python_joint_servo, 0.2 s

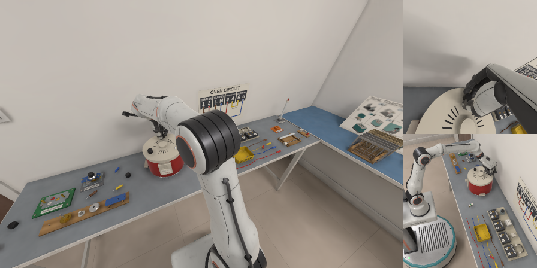R joints -16 17 90 -50 60 48, 710 97 174, 0 0 -100, 85 -52 0, 16, tips 22 48 177, 34 85 178, 8 85 177, -15 60 80, -31 59 72. Torso joints 384. Camera 21 124 682, 73 -30 -61, -38 -92 0
arm.servo_j([-0.274, 0.301, 1.567, -0.880, 1.049, 0.831])
arm.gripper.move(0.016)
arm.move_thumb(0.022, 0.048, 0.177)
arm.move_index(0.034, 0.085, 0.178)
arm.move_middle(0.008, 0.085, 0.177)
arm.move_ring(-0.015, 0.060, 0.080)
arm.move_little(-0.031, 0.059, 0.072)
torso.move(0.384)

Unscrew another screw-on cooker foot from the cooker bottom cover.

arm.servo_j([-0.252, 0.279, 1.596, -0.801, 0.964, 0.719])
arm.gripper.move(0.001)
arm.move_thumb(0.024, 0.077, 0.166)
arm.move_index(0.032, 0.071, 0.173)
arm.move_middle(0.008, 0.073, 0.172)
arm.move_ring(-0.015, 0.061, 0.079)
